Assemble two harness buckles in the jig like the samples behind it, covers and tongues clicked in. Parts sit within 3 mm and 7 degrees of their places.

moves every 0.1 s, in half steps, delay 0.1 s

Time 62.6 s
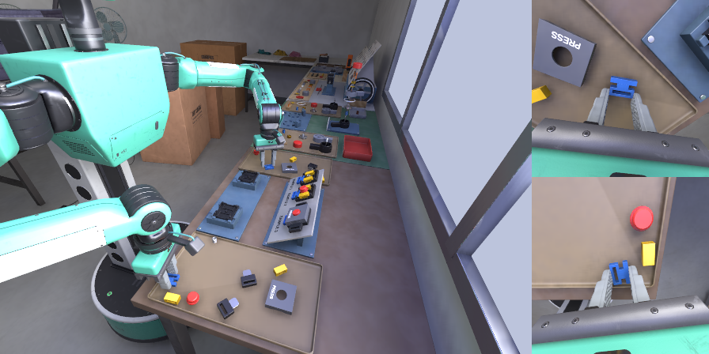C535 R450630329500600500489500401025e379560271 L507630457499600499404499473033e487563547

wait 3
R498482502 L498488500
R500464504500496500500 L498474500
R503446516498482500500 L496456498500490500500
R508436532498464502500e536480501 L489446491498476500500
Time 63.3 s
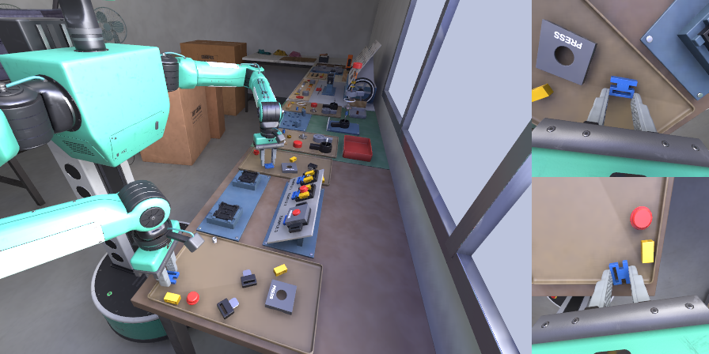C535 R451625329500600500492500400025e379558271 L506627457499600499404499472033e487562548

R520448561496446502500 L472448472496462500500
R532468586496432504500 L453458455496450502500e520490473
R535486600496422504500 L442474444494440504500e525494460
R535494598496420504500 L438486440494436504500e525508458
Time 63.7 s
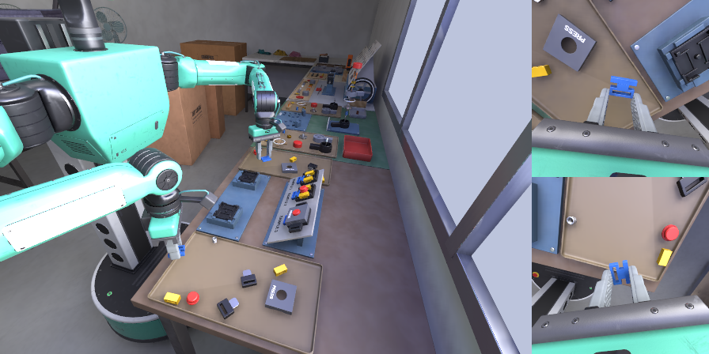C535 R456616344498600497534498406025e400557275 L500617450499600497417498444033e491559543

R533496598496420504500 L436492440494436504500e526512448
R533494600498420504500 L434496438494436506500
R533496600498426506500e613498562 L436500440494444506500
R533498596498434506500e605494569 L442502446496454504500
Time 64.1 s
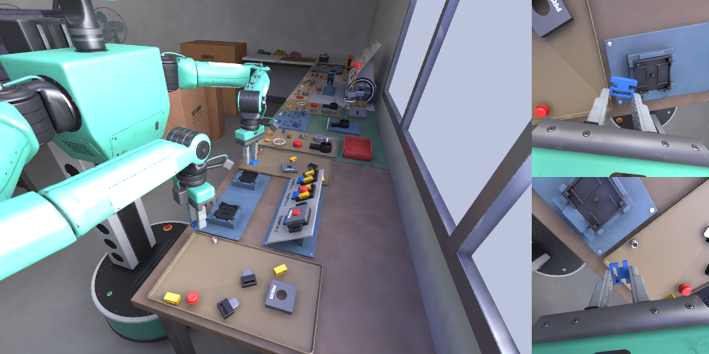C535 R463615365497600494581499442025e425557288 L486616436498600493451493413033e497562531

R528506582498450504500 L455510459498466504500
R520514563500468502500 L468516470498480502500
R510520535500484500500 L481516485498490500500
R503520514 L492516495
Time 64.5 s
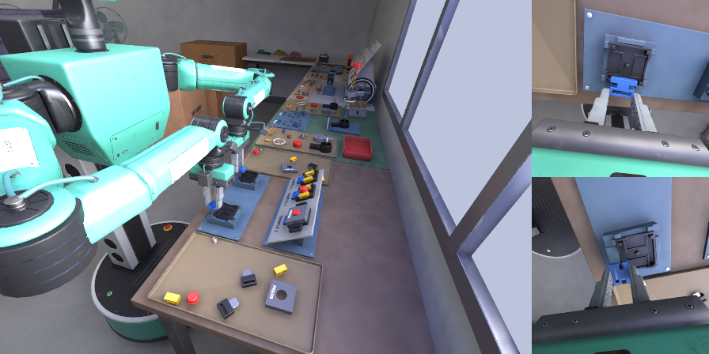C535 R468618381496600491596501471025e439558299 L478618428498600491471491405033e499566523

R498512502
R498504500502500500500
hold
hold
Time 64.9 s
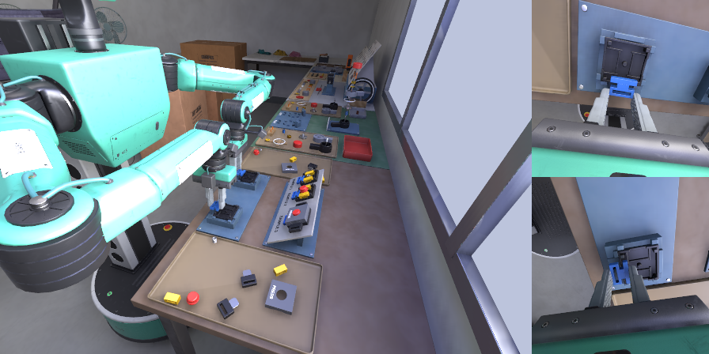C535 R469620382497600492596501473025e439559299 L478620428498600491472491404033e499567523

R498500500500502500500 L498502502
R498504500 L498504502
R498506500 L498504502500502500500
R498504500 L498504500
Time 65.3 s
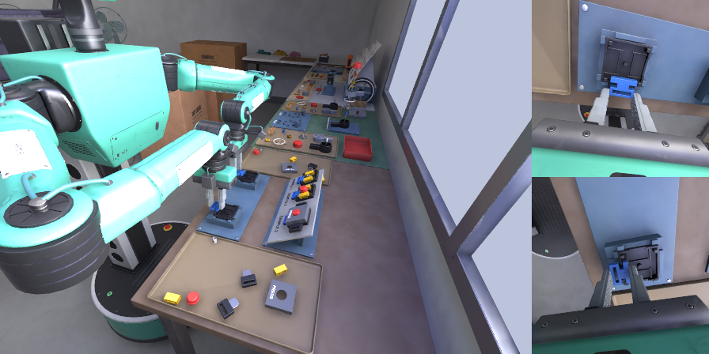C535 R468621382497600492596501472025e439560299 L478621428498600491472491405033e499567524

R498500502 L498502502
R498500504 L498500504
L500500504
R498500502 L498502502
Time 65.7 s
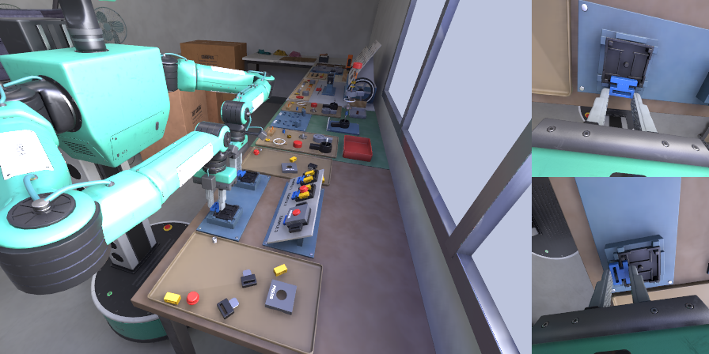C535 R468621382497600492596501472025e439560299 L478621429498600491471490405033e499567524

R496500500 L496502502502500500500
R494500500502500500500 L494500502504500500500
R496502500506500498500 L494500500508498497500
R496504500510500495500 L496502500510498497500
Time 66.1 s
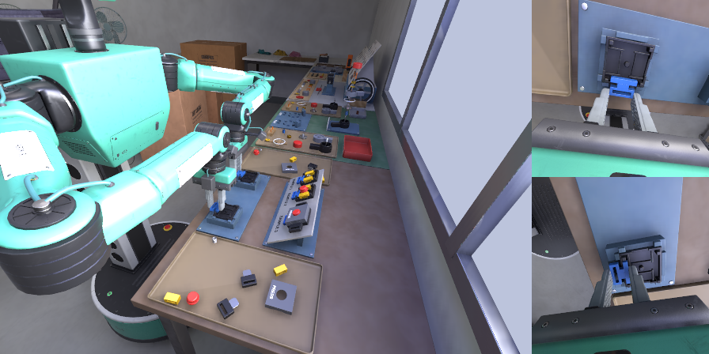C535 R468622382497600493596501472025e438561298 L477622429498600492471492405033e499567522

R498504498510500497500 L498504500510500497500
R498504500510500497500 L500504500508502497500
L500502500506500498500
R498500500 L498500500
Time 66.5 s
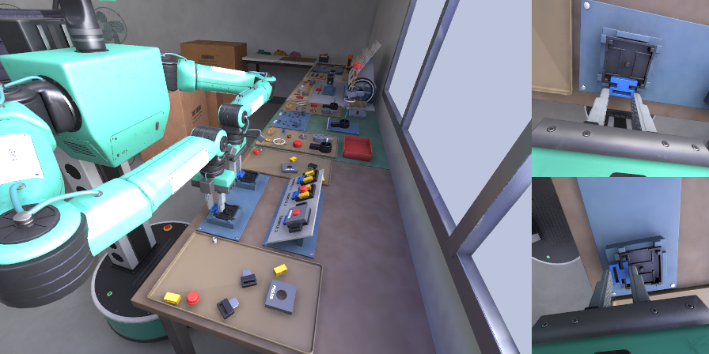C535 R468623382500600500596500472025e435562295 L478623429500600499471499404033e501567518

L498500500500500500500
hold
R498500500500500500510 L498500500500500500510
R498500500500500500506 L498500500500500500506
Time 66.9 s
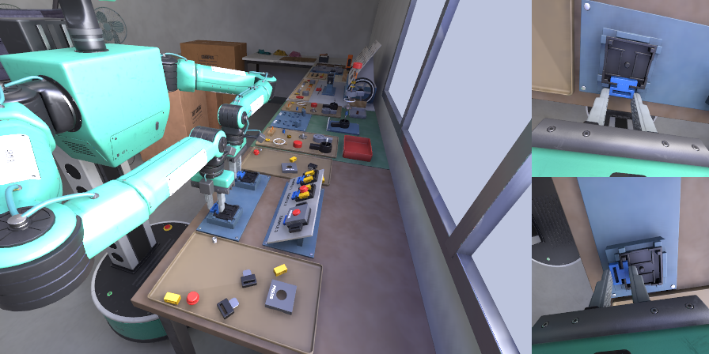C535 R468623382500600500596500472026e434562295 L478623429500600500471500404035e501567518

hold
hold
hold
hold
R500488500 L498486500
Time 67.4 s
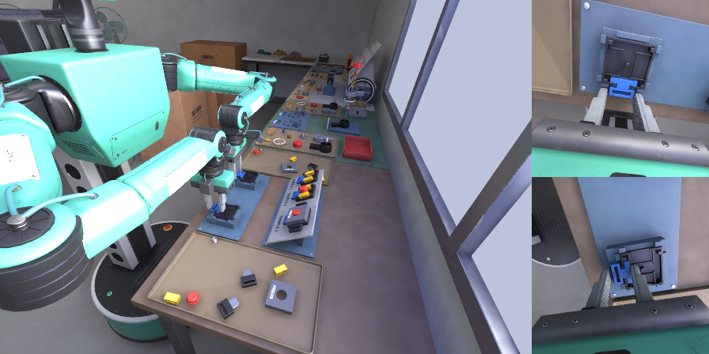C535 R468623382500600500596500472031e434562295 L478623429500600500471500404039e501567518

R502476498500502500500 L500472502
R511466487500506500500 L515462511500492500500
R524464472500514500500 L532460524500482500500
R545474455500522500500 L557472540500470500500
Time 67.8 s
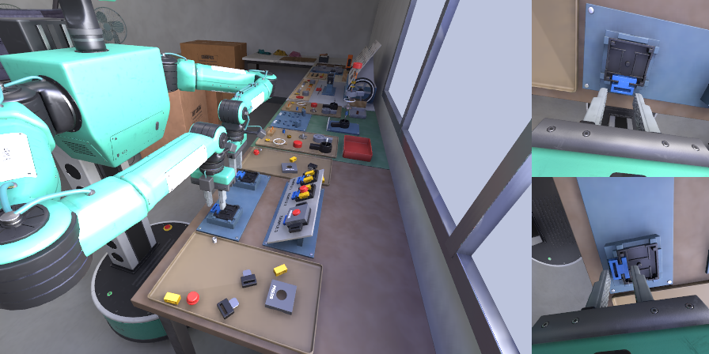C535 R470618380500600500595501469031e433559294 L480617430500600500475500403039e500563522

R558490440500528500500 L574490553500462500491e477486568
R565502431500536500500 L584502560500454500500e473490568
R567504431500540500500 L582506560500450500500e472494562
R567506429498542500500 L582508560500446500500
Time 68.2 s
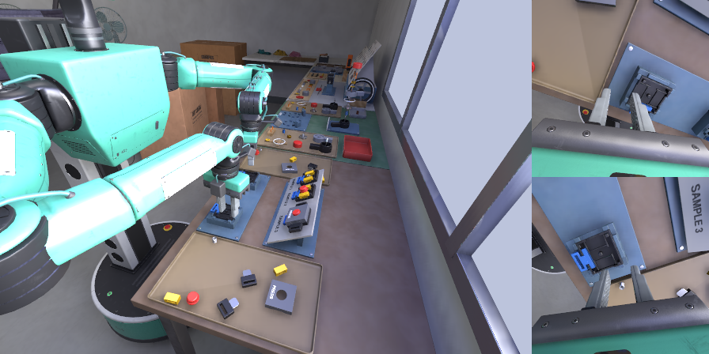C535 R483616367499600501585501448031e429558291 L496616441500600500505500400030e494561536

R567504429498542498500 L582506558500444500500
R565506429500542498500 L582506558500444500500
R565506431500540498500 L582506558500446498500
R565506431500538498500 L582506558502450498500
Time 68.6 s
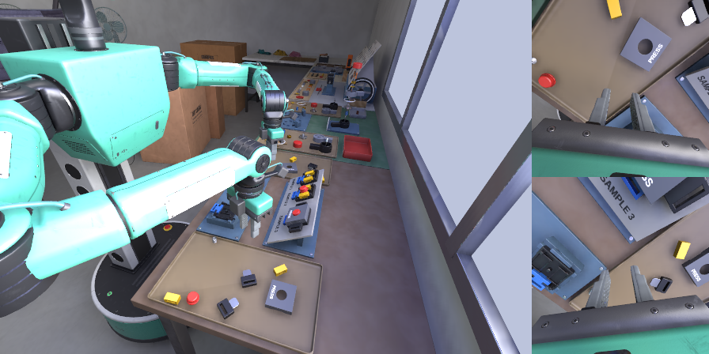C535 R498618352499600501565501424031e429559290 L514617454499600499545500410030e489561545

R564508433500534498500 L580508559502456500500
R554512442498526500500 L570512551500466500500e493494513
R543518455498516500500e517502513 L557514540500476498500e496498506
R526520470500508498500 L536516526500486498500
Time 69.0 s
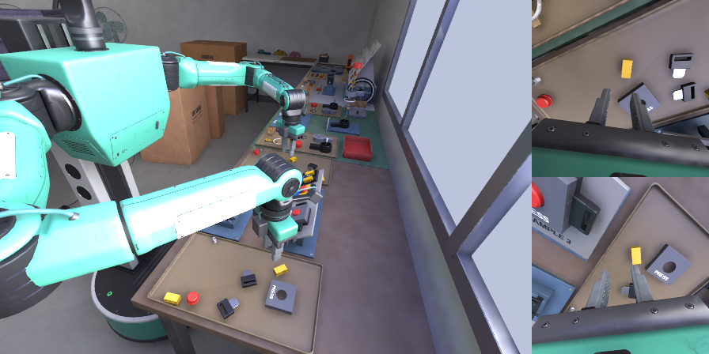C535 R511621339499600500546501411031e431560292 L530620466499600500569500428030e487561548

R513518485500504498500 L517518513
R504510494 L504512506
hold
hold
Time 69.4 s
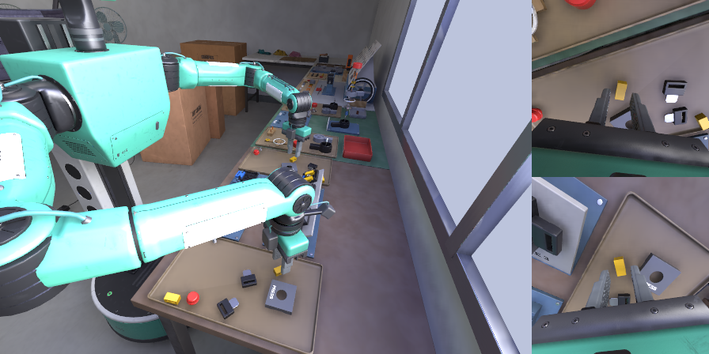C535 R515624336499600500544501410031e432560293 L534623469499600500572500430030e486562548

hold
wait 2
L500496498
hold
hold
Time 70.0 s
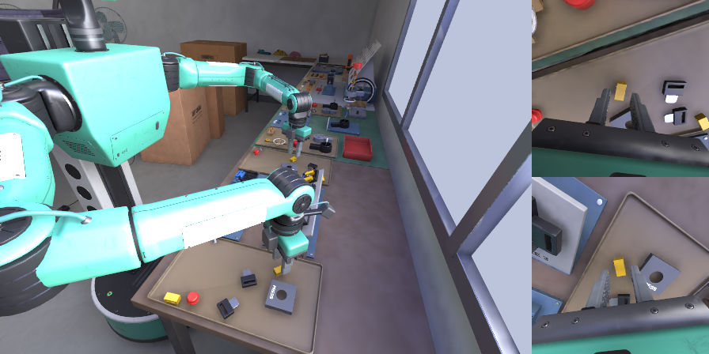C535 R515624336500600500544500410031e432560293 L534623468500600500572500430030e487562548

hold
R498510502 L496510498
R496522502 L496520498
R496524502500498500500 L496524500
R498518500 L498518500
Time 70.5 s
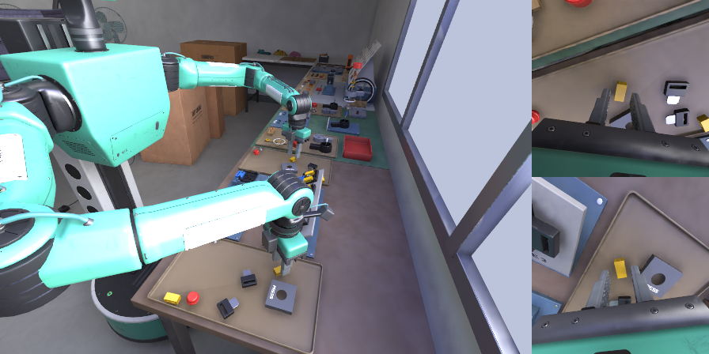C535 R514627337499600500544501410031e432562293 L534626468500600500572500430030e487563548

R500512500 L498512500
R498506500 L498506500
R498502500
hold
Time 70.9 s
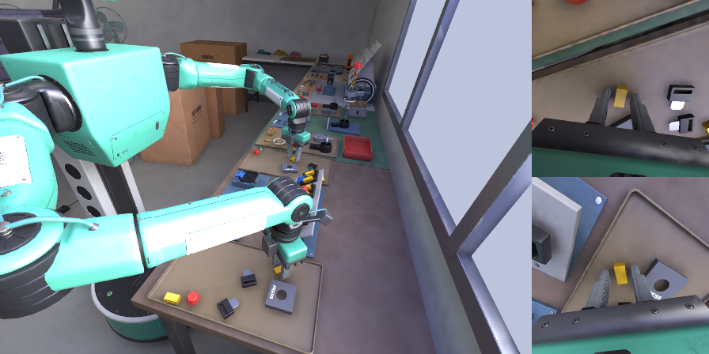C535 R514630337500600500545501410031e432563293 L534629468500600500572500430030e487564548

R498498500500500500469 L498498500500502500470
R498498500
L498498500500500500500
hold
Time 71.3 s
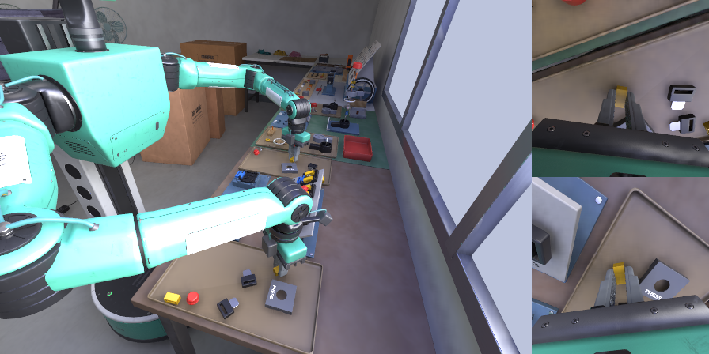C535 R514630337499600500544501410014e432563293 L534629468500600500571500430015e487564548

hold
hold
R498484500 L498486498
R496466500500494500500 L498470498
R488444507500474500500 L494452496500508500500
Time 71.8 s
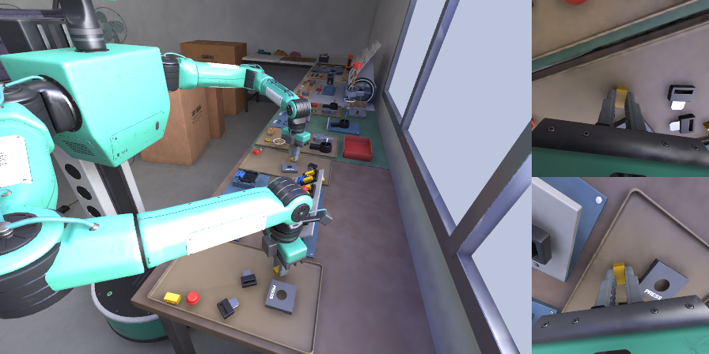C535 R514628337499600500545501411014e432562293 L534627468500600500571500430014e487563548

R479432517500450500500 L485442489500516500500
R462444537500428500500 L466446468500526500500e511480487
R447466552500414500500 L448460447500534500500e518486475
R442486556500410502500 L437478434502540500500e524496464
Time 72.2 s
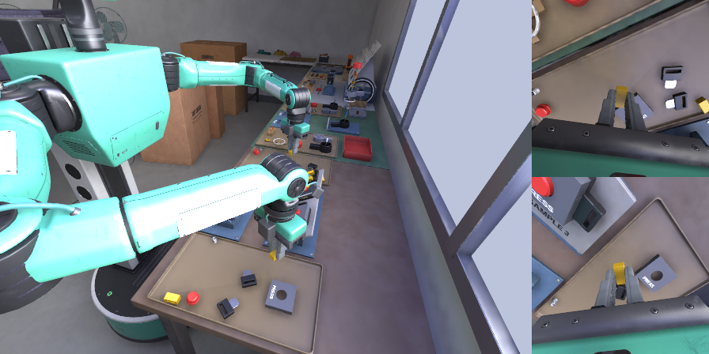C535 R509616342500600500577500437014e430557291 L529617464500600499560500420014e488560546

R446494558500410502500 L431490431502546500500e525500460
R450496560500408500500 L429496429500550500500
R454496559502408500500 L431496431498550500500
R456496559502410502500 L431494431500550500500
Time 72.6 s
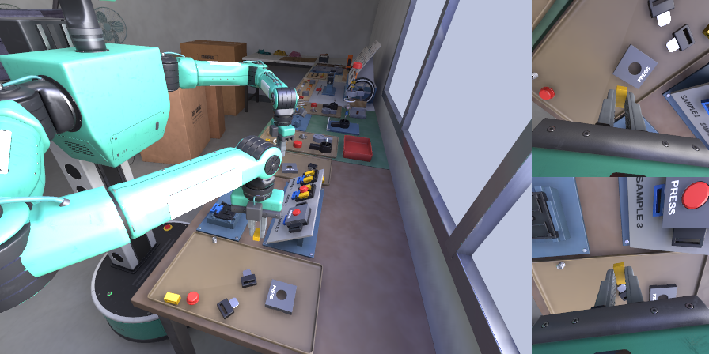C535 R497615354500600500600500500014e429556290 L515615449500600500530500404014e494560537

R458498561500410502500 L431496431500550500500
R456500565500408500500e521496517 L431496431500548500500
R457498567500408500500e523496518 L431498433500544502500
R453498573500412500500e528498522 L433498434500538500500
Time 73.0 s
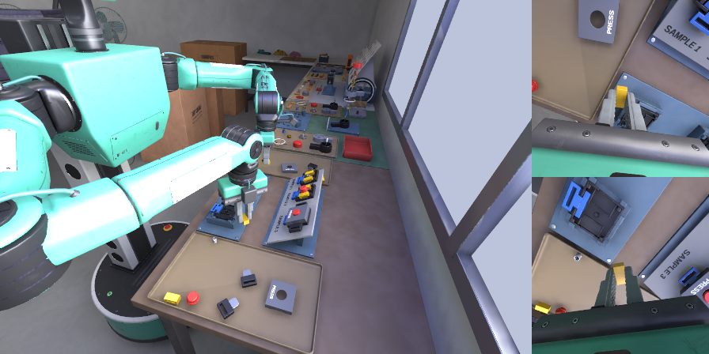C535 R488615368500600500578500563014e433556293 L501614434500600500494500400014e499561524

R451504574500418502500e530502524 L438502440500532500500
R456510565500434502500 L451510451498522500500
R465514551500454500500 L466518466498514500500
R480518531500476500500 L481520483
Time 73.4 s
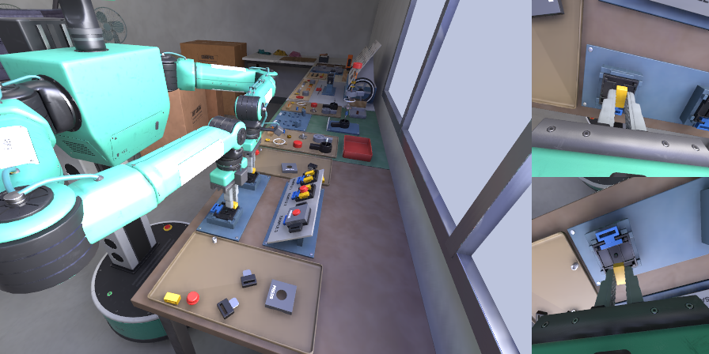C535 R479616382500600500534500594014e439557299 L490616422500600500473500404014e503563513

R491518513 L492516495
R496510502 L498508500
R498502500
hold
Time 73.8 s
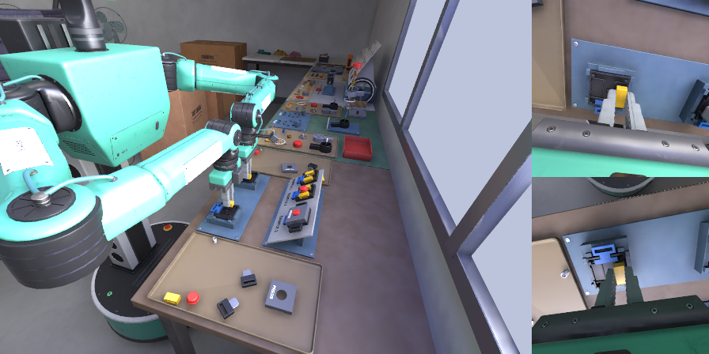C535 R477619384500600500528500596014e440558299 L488619420500600499472500404014e503565512

hold
hold
hold
L498500502
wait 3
R498504500 L498504500
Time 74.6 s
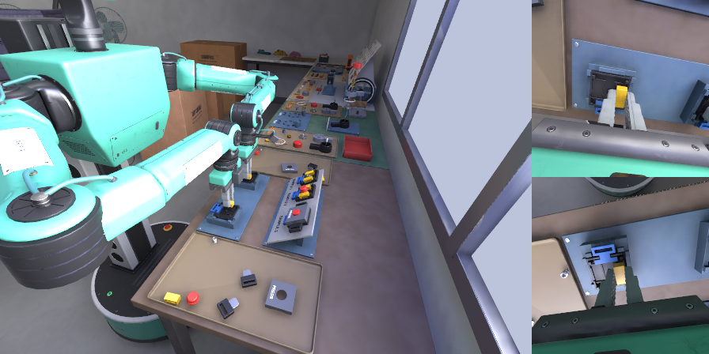C535 R477619384500600500528500596014e440558299 L488619421500600499472500404014e502565512

R500510500 L496508502e500498500
R500510500 L496508502
R498506500 L498506500
R498502502 L498504498
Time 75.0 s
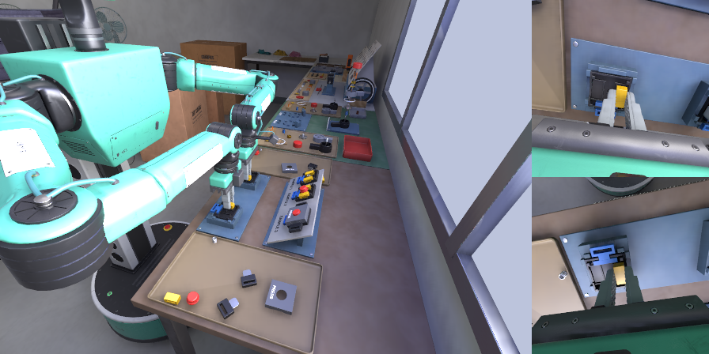C535 R477621384500600500528500596014e440559300 L488621421500600500472500404014e502565512

R500500502
R498500500
R496500498 L500498502
R496500498 L500500502
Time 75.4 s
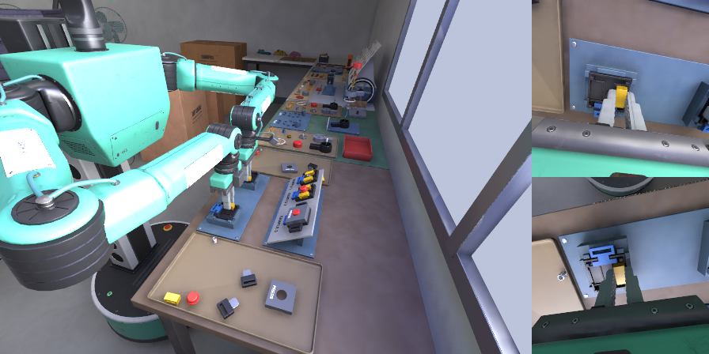C535 R477622384500600500528500596014e440559300 L488621421500600500472500404014e502565512

R498502500 L498502500
hold
R500500502
hold
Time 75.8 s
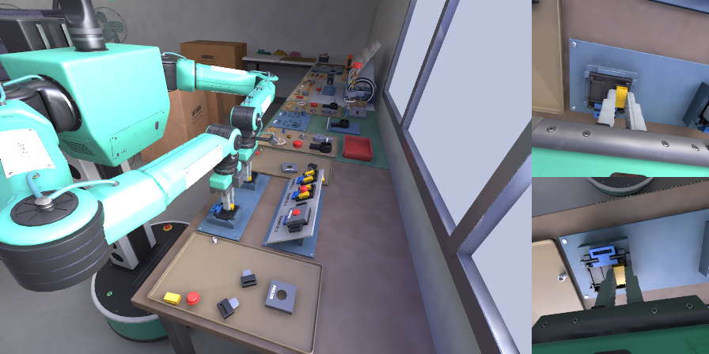C535 R477622384500600500528500596014e440560300 L488621421500600500472500404014e502565512

hold
R498500500500500500510 L498502500500500500510
R498500500500500500506 L498502500500500500506
hold
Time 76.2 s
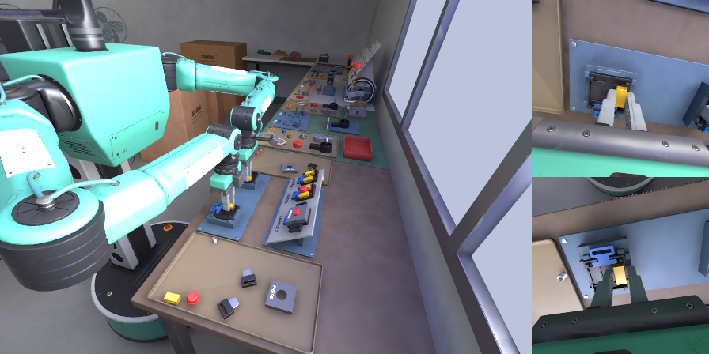C535 R477622384499600500528500596020e440560300 L488621421500600500472500404023e502565512

hold
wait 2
R498486500 L498488502
R498474496 L502474504500504500500
R490466477 L525464512500512500500
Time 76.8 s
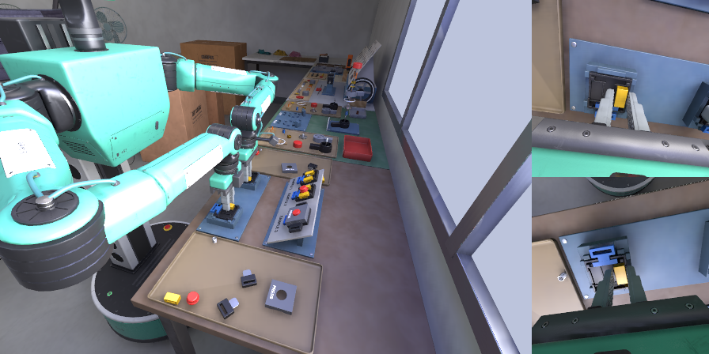C535 R477621384499600500528500596020e439558299 L488620421500600500471500404020e503564512

R481468453500498500500 L548468523500522500500
R473480428 L571480535500536500500
R468496412500496500509 L587492542500546500505
R465504404500496500500 L595500544500554500500
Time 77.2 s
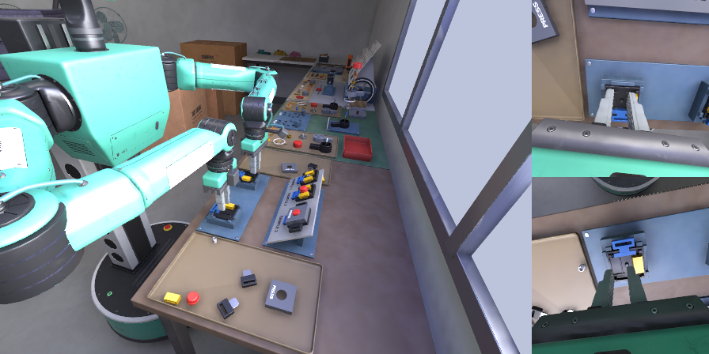C535 R473616372500600500527500596022e427556289 L500615427500600499452500412020e501560521

R465506404500496500500 L597504541500560498500
R465506404500496500500 L599506535500564498500
R465506404500496500500e403492457 L600506527500564500500e500492502
R465506404500496500500e403490465 L601506515502564500500e507494483
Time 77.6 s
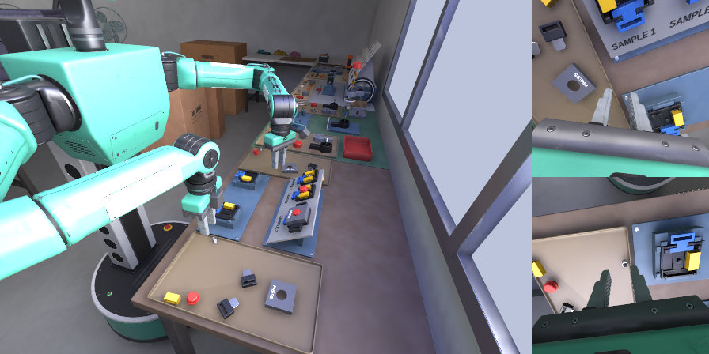C535 R467617352500600500523500597029e406555277 L521616435499600499419499441025e499559525

R465506404500496500500e406494470 L602506503502562498500e512496465
R465506404500496500500e408496476 L602508491500558498500e515500451
R465508406500496500500 L599508483500552498500e516504441
R470512418 L587512484500540498500e516508437
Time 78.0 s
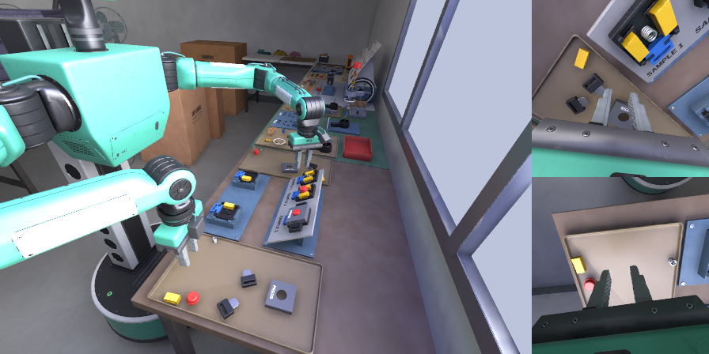C535 R460619331500600501520499598029e385554272 L544618435499600499402498481025e502559516

R475516434498498500500 L573516487500530498500e512508443
R483518459 L547520491500516498500e507506459
R491518481 L524520494500506498500
R496510494 L508512497500502498500
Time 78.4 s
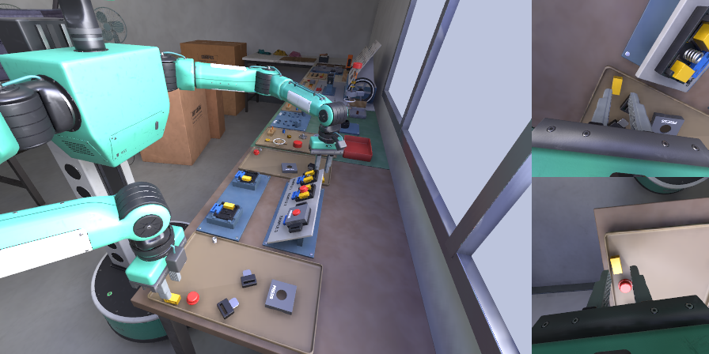C535 R456623318500600501519499598029e376554271 L557622432499600499400499499025e504560508

hold
L498500502
hold
hold
hold
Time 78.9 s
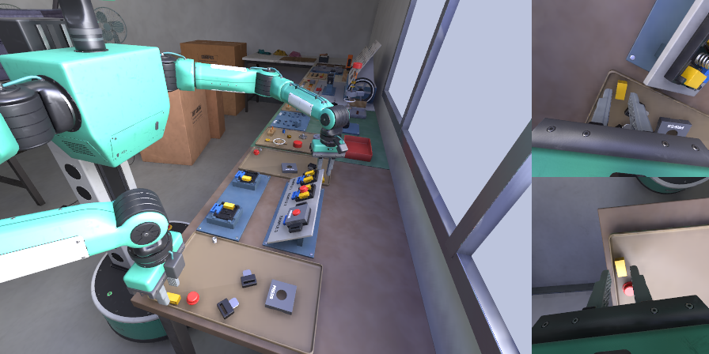C535 R456624318500600500519500598029e376555271 L558623432499600499400499500025e504560508

R500498502
hold
R500498502
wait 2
R498508502 L498510502500500500504
R498518502 L496520502500498500500
R500522502 L496524500
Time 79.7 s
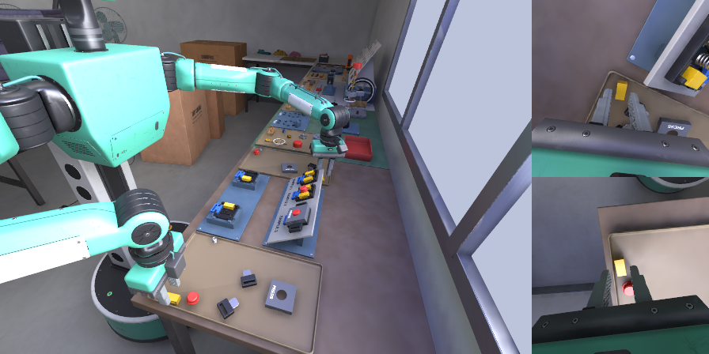C535 R456625318500600500519500598029e376555271 L558625432499600499400499499029e504562508

R500518502 L498520500
R498512502 L498512502
L498506502
R498500502
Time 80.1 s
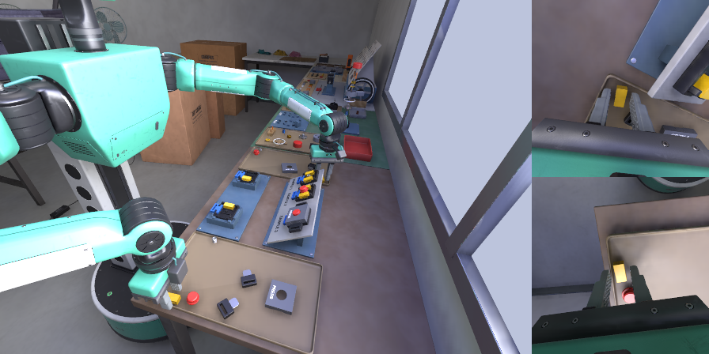C535 R456629318500600500519500598029e377556271 L558629432499600499400499499029e504563508

hold
R498498500500500502471 L498498502500500500471
hold
R500498502500500500500
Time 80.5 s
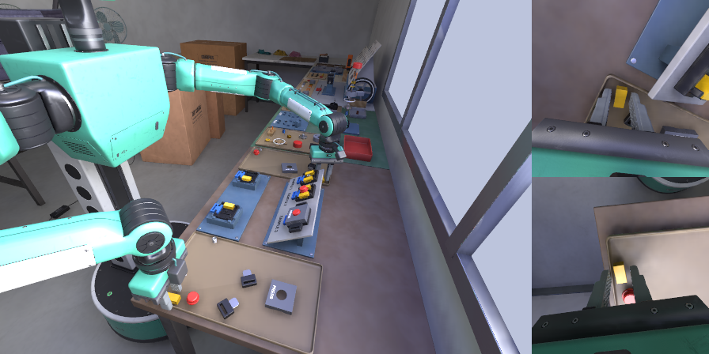C535 R456629318499600501519500598017e377556271 L558629432499600499400499499015e504563507

hold
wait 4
R496500502
hold
hold
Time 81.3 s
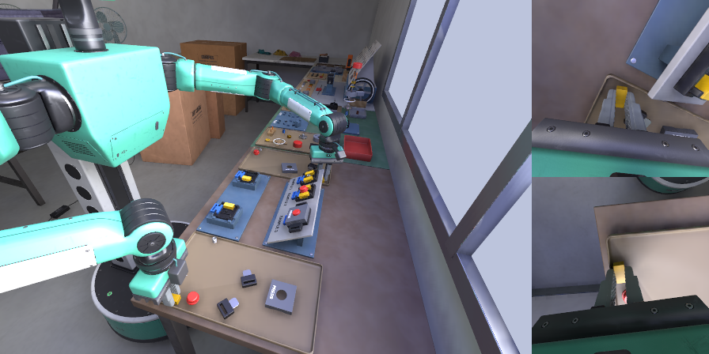C535 R456629318499600501519500598014e377556271 L558629432499600499400499499014e504563507

hold
R498486500 L500482502
R498470502 L496466502500504500500
R501450510 L484444503500520500500
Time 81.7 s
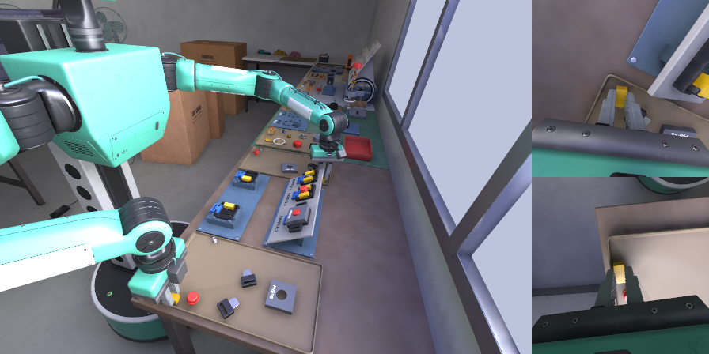C535 R456626318499600501519499598014e376555271 L558626432499600499400499500014e504562508

R506438522500502500500 L466434506500538500500
R516446551 L435446511500558500500
R525462578500504500500e575492507 L407470514500574502500e488486553
R533480594e595496513 L395486515500584502500e486492553
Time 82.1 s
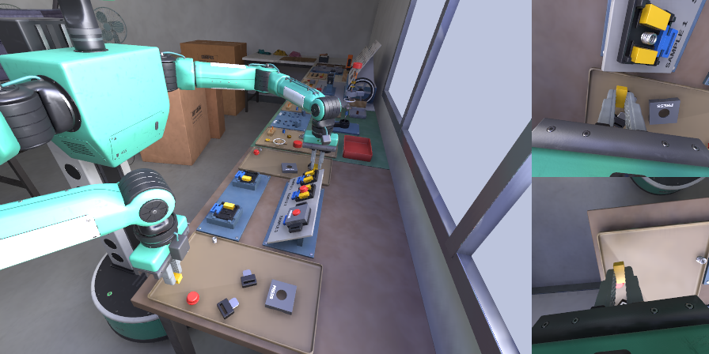C535 R459616327499600501521499598014e384553272 L545615434500600499408500539014e502557517

R535490598500504500500e602500521 L393494513500590502500e487496545
R533496598500504500500 L392498505500592502500e489498537
R531496598500504500500 L392498499500592502500e492500525
R531496598500504500500 L391496492500592502500e497500510
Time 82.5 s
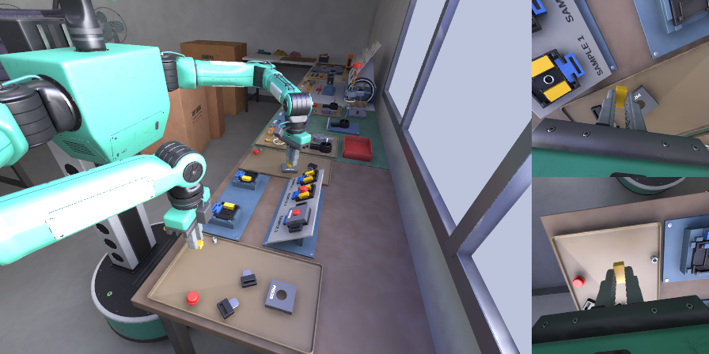C535 R466615348499600500524500597014e406553277 L522614435499600500452500588014e500556525

R533496598500504498500 L391498486500590502500
R533498594500504498500 L392500481500582502500
R530500588502504500500 L394502481500572500500
R523508573 L411508484500556500500
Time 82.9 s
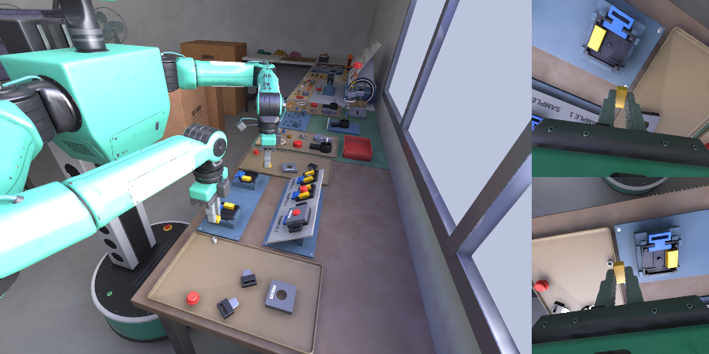C535 R472615368499600500527500596014e426555288 L500614431499600500511500599014e500557524

R516516553 L433516487500536502500e507506479
R508520530e528506522 L459520493500518502500
R503518510e511502509 L482520497
Re500502500
